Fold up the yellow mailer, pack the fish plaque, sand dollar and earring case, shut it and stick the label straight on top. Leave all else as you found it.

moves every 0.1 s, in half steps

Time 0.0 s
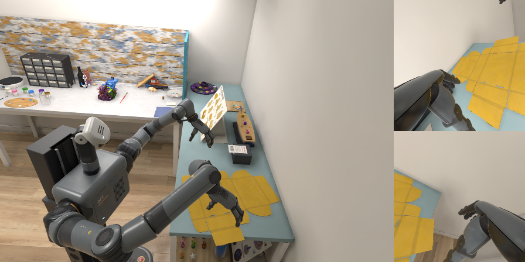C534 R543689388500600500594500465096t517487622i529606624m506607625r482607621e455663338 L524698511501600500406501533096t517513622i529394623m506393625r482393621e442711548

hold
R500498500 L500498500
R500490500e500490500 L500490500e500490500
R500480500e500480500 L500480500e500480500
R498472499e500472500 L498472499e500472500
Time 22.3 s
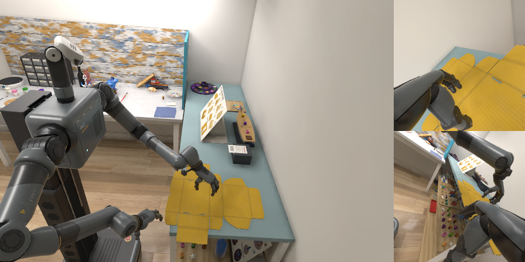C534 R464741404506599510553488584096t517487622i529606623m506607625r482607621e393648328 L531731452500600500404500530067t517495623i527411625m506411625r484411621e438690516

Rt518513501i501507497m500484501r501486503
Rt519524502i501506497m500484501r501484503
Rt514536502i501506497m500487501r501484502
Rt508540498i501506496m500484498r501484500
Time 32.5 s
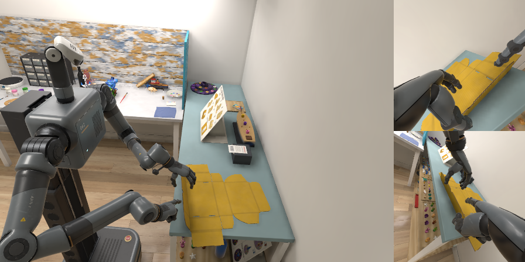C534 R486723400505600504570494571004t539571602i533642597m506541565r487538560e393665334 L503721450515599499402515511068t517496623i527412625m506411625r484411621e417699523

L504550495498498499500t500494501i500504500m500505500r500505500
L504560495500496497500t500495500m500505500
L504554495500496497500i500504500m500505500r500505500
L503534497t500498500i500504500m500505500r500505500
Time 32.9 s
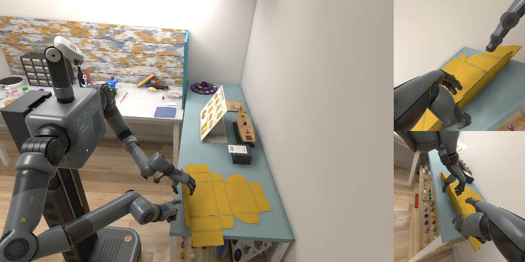C534 R486723400505600504570494571004t539571602i533642597m506541565r487538560e393665334 L504733448516599499402516509056t517490624i527417625m506418625r484417621e415700522

Lt500496500i500505500m500505500r500505500
Li500505500m500506500r500505500
Lt500496500i500505500m500506500r500505500
Lt500496500i500505500m500506500r500505500
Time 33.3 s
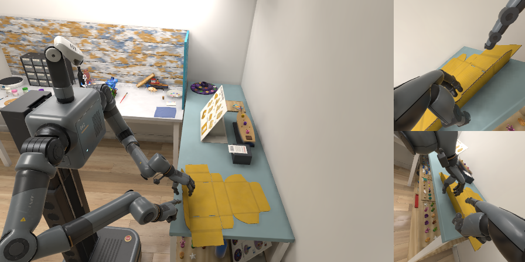C534 R486723400505600504570494571004t539571602i533642597m506541565r487538560e393665334 L504733448516599498402516509045t517486624i526423625m506425625r485424621e415700522

Lt500496500i500505500m500506500r500505500
Lt500496500i499506500m500506500r500505500
Lt500496500i499506500m500506500r500505500
Lt500495500i499506500m500506500r500505500
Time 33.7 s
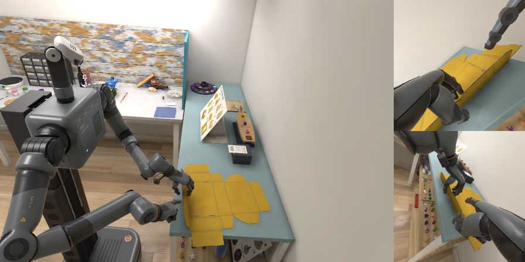C534 R486723400505600504570494571004t539571602i533642597m506541565r487538560e393665334 L504733448516599499402516509033t517481624i526430625m506433625r485430621e415700522

R500496503500502500500 L496500502t500495500i499506500m500506500r500505500
R504478517500510500500 L473500506500502500500t500495500i499506500m500506500r500505500
R508460531500518500500 L450498512500504500500t500495500i499506500m500506500r500505500e467502532
R510452538500522500500 L439498518500506500500t500494500i500502500m500506500r500505500e461502538
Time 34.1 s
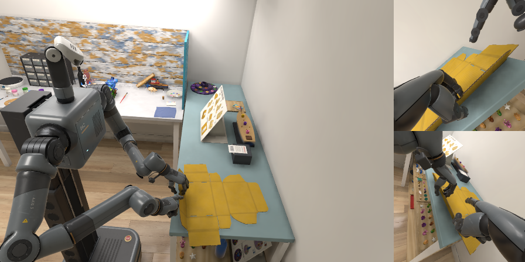C534 R487717405505600504576494564004t539571602i533642597m506541565r487538560e393667335 L497733450517599498402517511020t517475624i525437625m506440625r486436621e411701525

R511450539499524502500 L439500518500506500500t500494499m500506499r500505500e457500537
R511450539499524502500 L439500515500506500500t500494499m500501499r500505500
R512452537500522500500 L440500514500506500500t500495500r500505500
R511452536500522500500 L440500514500506500500r500505500
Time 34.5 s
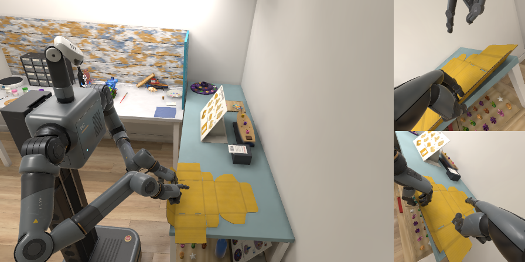C534 R490707413505600503587494550004t539571602i533642597m506541565r487538560e399673340 L483733454517599497403517516012t517468623i525437625m506441625r487443621e401700533

R509454535500520500500 L444500515500506500500t500496501r500506500
R506470524500512500500 L465500509t500495500r500505500
Lt500494500
L500502500t500494500r500501500
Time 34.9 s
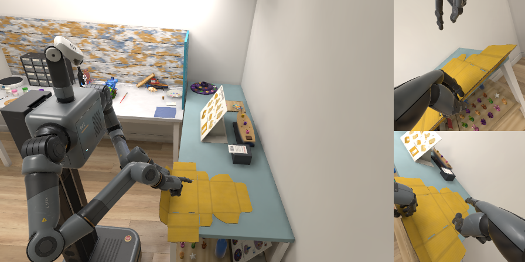C534 R491701417505600502590494543004t539571602i533642597m506541565r487538560e404675343 L477733456517598497403517518007t517463624i525437625m506441624r487448621e395699537

Lt500499499i500502499r500498499
Lt501487494i499509497m500504498
L500500500t503474487i499516494m500508496
Lt505467482i498520492m500511495r500504498
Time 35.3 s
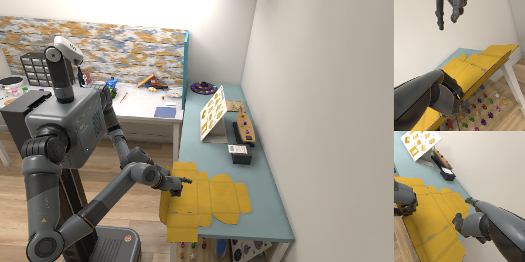C534 R491702417505600503590494543004t539571602i533642597m506541565r487538560e404675343 L477733456517598497403518518000t517457622i525441624m506442624r487446620e395699537

Lt505471484m500511495
R501502498 Lt505472485m500511495
hold
hold
hold
